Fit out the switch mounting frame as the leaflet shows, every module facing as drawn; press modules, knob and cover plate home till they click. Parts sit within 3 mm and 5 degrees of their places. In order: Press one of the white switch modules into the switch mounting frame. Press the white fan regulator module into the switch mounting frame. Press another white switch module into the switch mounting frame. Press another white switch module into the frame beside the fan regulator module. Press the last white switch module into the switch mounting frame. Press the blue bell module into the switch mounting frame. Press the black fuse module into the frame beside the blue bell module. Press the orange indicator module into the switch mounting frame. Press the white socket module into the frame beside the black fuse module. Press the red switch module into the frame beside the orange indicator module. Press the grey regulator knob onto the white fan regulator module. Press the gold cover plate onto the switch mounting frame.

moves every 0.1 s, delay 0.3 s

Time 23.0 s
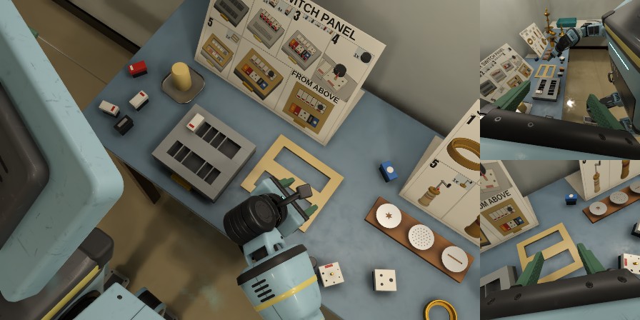C570 R534741315554573542561500421065e532704220 L403676355579545459445526421110e295695369

B493470499
B492467499
B492467499
B492468499
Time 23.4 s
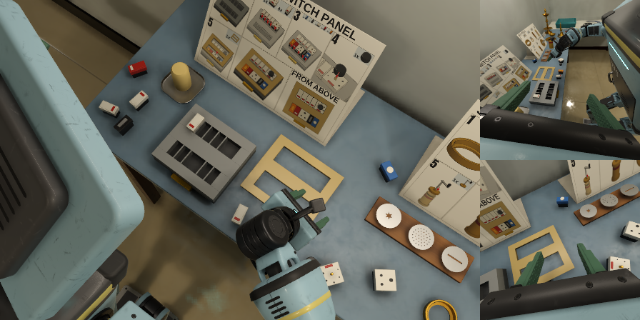C570 R540741307554573541561500421065e537704214 L409676348579545459444526421110e301695364

B492470499
B493474499
B495480499
B497486499
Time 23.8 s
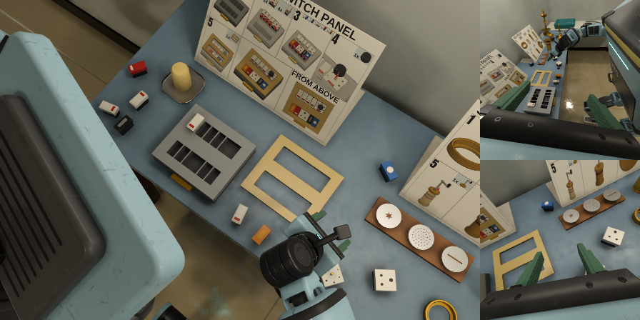C570 R550741295554573541561500421065e547704202 L419676337579545459444526421110e311695353

B499492500
hold
hold
hold
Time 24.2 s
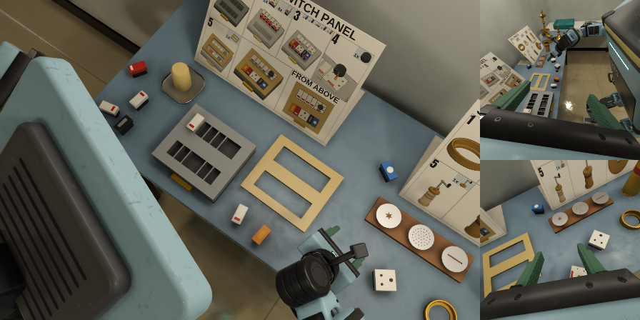C570 R556741288554573541561500421065e554704194 L426676330579545459444526421110e318695346

hold
hold
R499498496500504500500 L508507512501495499500
R497497492500509499500 L516514525502490498500
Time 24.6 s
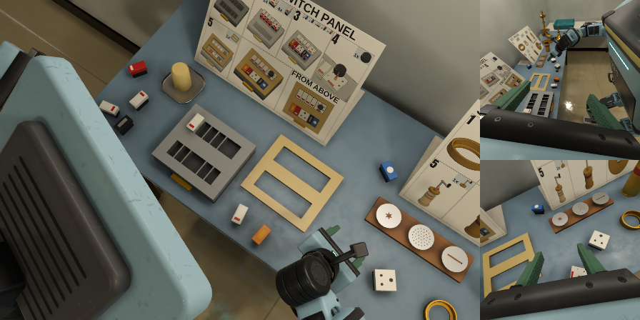C570 R556741289554573541561500421065e554704194 L425676330579545459444526421110e318695346

R494503486501513499500 L520520534504487497500
R493510481501515499500 L522522539507485495460
R492514478501516499500 L521522541509484494460
R492515479500516499500 L519521541511485494460
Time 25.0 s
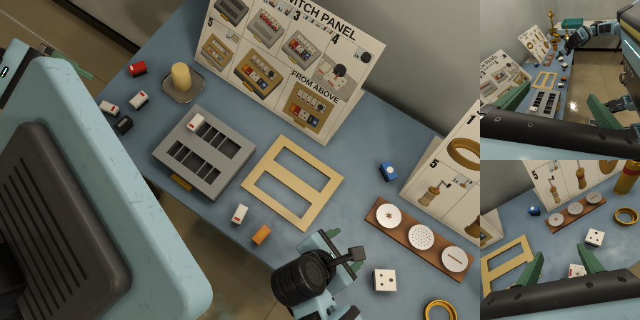C570 R555740286558573537553500415065e554705195 L430680337584544468452529417110e318695346

R494514484500513499500 L516520540515487494500
R496511491500510499500 L513518539518488493500
R499508496 L511515538521489493500
R500504499 L509512536525491494500
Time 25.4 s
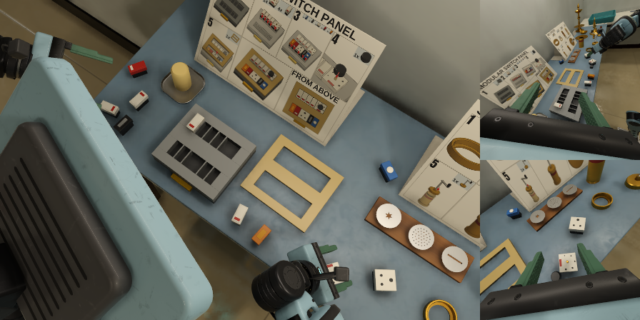C570 R552746277566571523532500405065e552710197 L439690355592539493474545414069e319699345

R500502500 L506509533530493494500
L504507530534495495500
L502505524537498497500
L501503517538500499500
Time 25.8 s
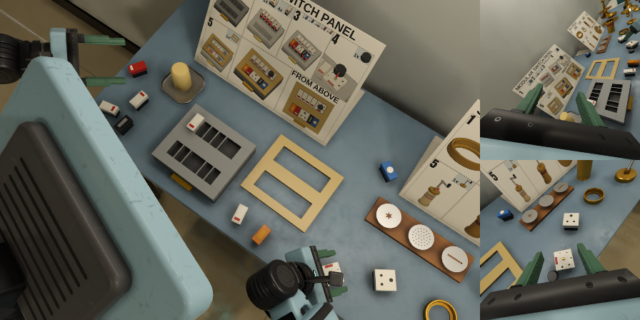C570 R551749276568571518526500403065e551713198 L444696370595527518492573433065e320704344

L500501511539501500500
L500501505538503502500
L500503500538505504500
L501504496538506505500
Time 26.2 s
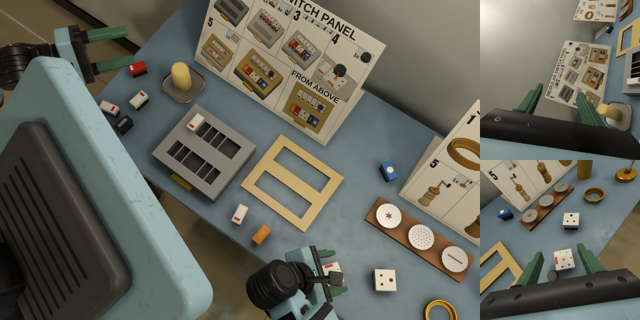C570 R551749276568571518526500403065e551714198 L445698380595508530497598483065e320709342

L501506492537507506500
L500508489537508506500
L499510488536509507500
L499513487536510509500
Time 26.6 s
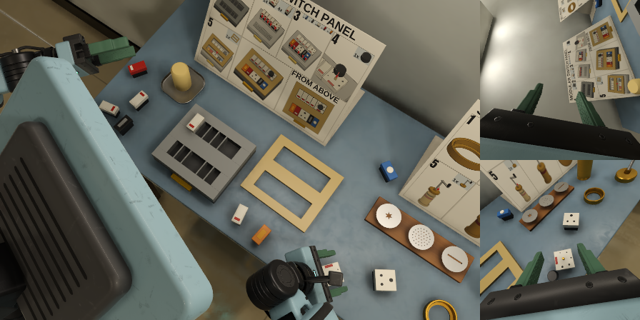C570 R551749276568571518526500403065e551713198 L445699379597497523493591541065e318705343

L498516486536510510500
L497519485535511510500
L496521486535512510500
L496523487535512511500
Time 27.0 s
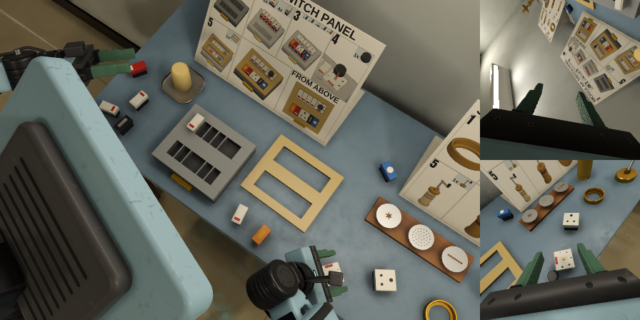C570 R551749276568571518526500403065e551713199 L445704374600499507495554584065e317696345

L494525489534513512500
L493525490534513512500
L491526493534514513500
L490527495533514514500
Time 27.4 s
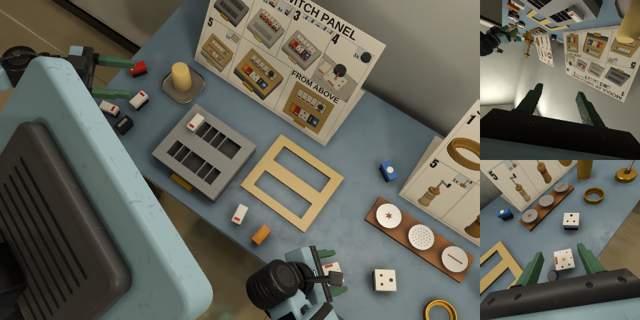C570 R551749276568571518526500403065e551714199 L443714367599514492507503600065e317692345

L489527498532514514500
L488526500531514514500
L487524503530514514500
L486522505530514514500
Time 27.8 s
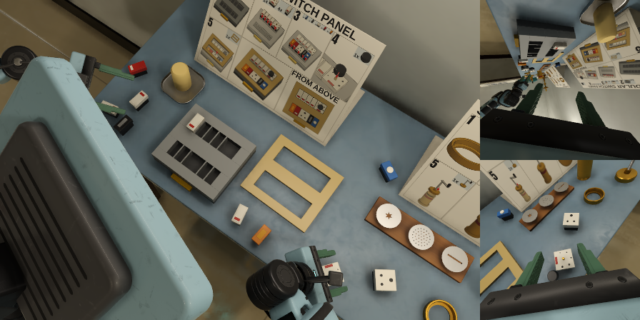C570 R551749276568571518526500403065e551714199 L439726365591538485532457585065e318689346

L486520507529514514500
L486517509527513515500
L487515511526513515500
L487513512525512515500
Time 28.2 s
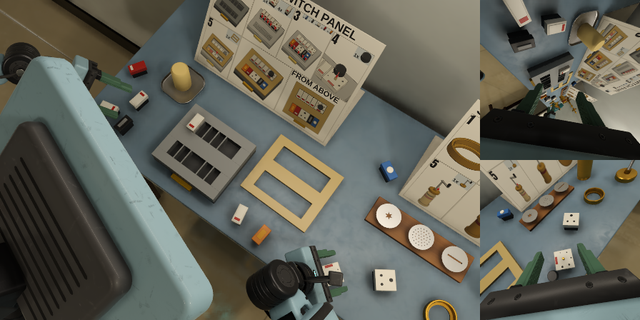C570 R551749276568571518526500403065e551714199 L432737367576564491561433544065e318688347

L487511512524512516500
L487509512524511516500
L488507512523510515500
L488506512522510516500
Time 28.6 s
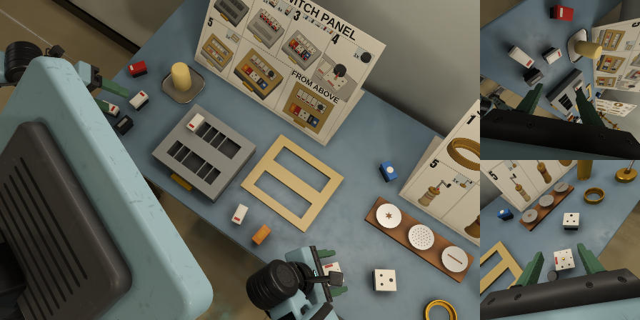C570 R551749276568571518526500403065e551713198 L427742371562578504578438509065e319688347

L488504511521509516500
L488503510520508516500
L489505507519508517500
L490507504518507517500
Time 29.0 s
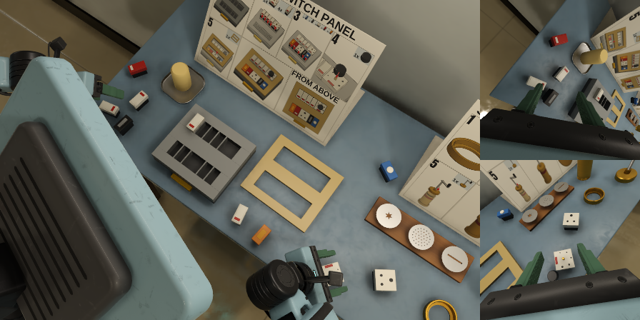C570 R551749276568571518526500403065e551713199 L421745377545586525589461477065e321688349

L493509500514504514500
L497511497509502510500
L499508497504501505500
hold
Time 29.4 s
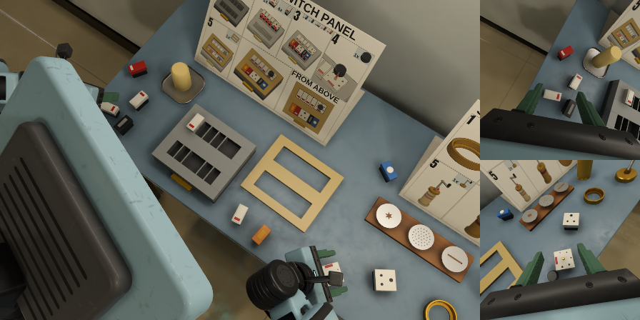C570 R551749276568571518526500403065e551714198 L417748379528585545591492460065e324690351

hold
hold
R501513500500501500500
R502525500e498505500
R502526500e500500501
